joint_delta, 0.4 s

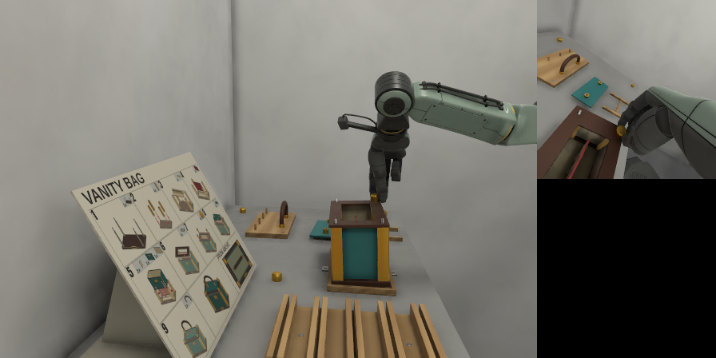R joints -11 33 72 -39 -111 93, 671 -15 158, 1 0 -100, -9 -100 0, 1, tips 11 46 146, 31 71 150, 8 63 147, -14 52 68. Torso joints 758. Base. Camera 746 968 373, 19 -97 -18, -98 -19 -1

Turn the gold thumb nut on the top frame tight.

R500489520503516463505t501497500i500502499m500503500r500500500 B500500500
